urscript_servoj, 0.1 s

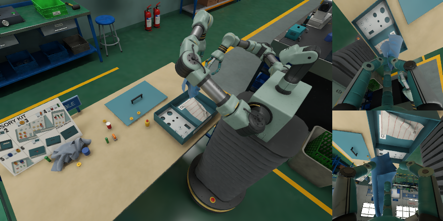R joints 78 54 -68 104 -95 87 46, 488 -162 325, 3 63 -77, -93 31 22, 61, tips 0 -38 147, 33 19 147, -33 19 146. L joints 116 15 -86 80 -115 131 20, 495 40 480, 1 0 -100, 100 -2 1, 0, tips 0 9 148, 5 -3 148, -6 -4 149. Torso joints 455. Base. Camera 18 794 1062, 42 -48 -77, -70 -71 5
servoj([1.3681, 0.9342, -1.1788, 1.8226, -1.6551, 1.5193, 0.7969]) # right
rq_move(146) # right
set_thumb([0.000, -0.038, 0.147]) # right
set_index([0.033, 0.019, 0.147]) # right
set_middle([-0.033, 0.019, 0.146]) # right
servoj([2.0210, 0.2577, -1.5018, 1.3930, -2.0004, 2.2786, 0.3555]) # left
rq_move(255) # left
set_thumb([0.000, 0.009, 0.148]) # left
set_index([0.005, -0.003, 0.148]) # left
set_middle([-0.006, -0.004, 0.149]) # left
set_torso([0.455])
set_base([0.000, 0.000, 0.0000])

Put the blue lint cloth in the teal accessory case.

servoj([1.2226, 0.9392, -1.1101, 1.8016, -1.5470, 1.3766, 0.6852]) # right
set_index([0.034, 0.020, 0.146]) # right
servoj([2.0213, 0.2571, -1.5026, 1.3913, -1.9996, 2.2797, 0.3537]) # left
rq_move(243) # left
set_thumb([0.000, -0.006, 0.140]) # left
set_index([-0.012, 0.007, 0.136]) # left
set_middle([0.012, 0.007, 0.136]) # left
